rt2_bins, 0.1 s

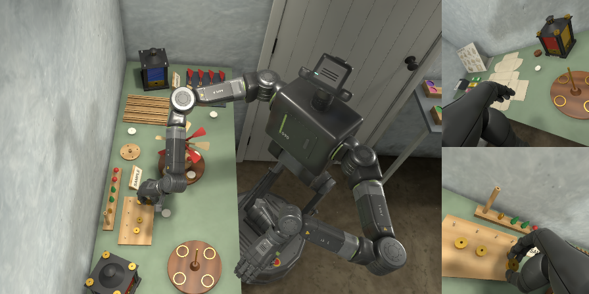R 559 -261 82, 1 1 -100, 47 -88 0, 17, tips 15 30 124, 24 60 125, 6 63 125, -10 40 60, -21 40 54. L 485 205 285, 0 0 -100, -100 0 0, 96, tips 15 12 123, 21 -106 124, 4 -106 125, -13 -107 122, -28 -104 102. Base. Camera 939 374 1521, -45 -37 -81, -74 67 10

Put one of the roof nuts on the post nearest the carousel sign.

0 119 114 137 128 128 130 249 129 129 127 128 128 128 128 128 128 128 129 126 128 128 127 128 128 128 128 128 128 0 128 128 128 128 128 128 128 128 128 128 128 128 128 128 128 128 128 128
